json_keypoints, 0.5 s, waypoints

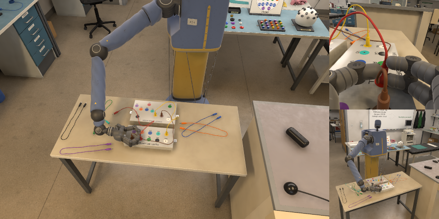R 826 -397 63, 11 99 -14, 99 -10 1, 5, tips 0 -15 158, 15 12 159, -15 13 160. Base. Camera 1591 -227 1249, -64 -1 -77, -1 100 0
{"arm": {"points": [813.8, -514.8, 79.2, 814.0, -395.3, 62.7, 838.7, -397.9, 63.0], "thumb": [0.0, -14.5, 158.5], "index": [15.2, 12.0, 158.5], "middle": [-15.2, 13.5, 160.0]}, "base": [0.0, 0.0, 0.000]}

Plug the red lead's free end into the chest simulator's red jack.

{"arm": {"points": [812.7, -527.0, 90.7, 806.7, -406.9, 73.5, 844.0, -410.8, 74.1], "thumb": [0.0, -21.0, 158.8], "index": [15.2, 19.5, 159.7], "middle": [-15.2, 19.0, 160.5]}}
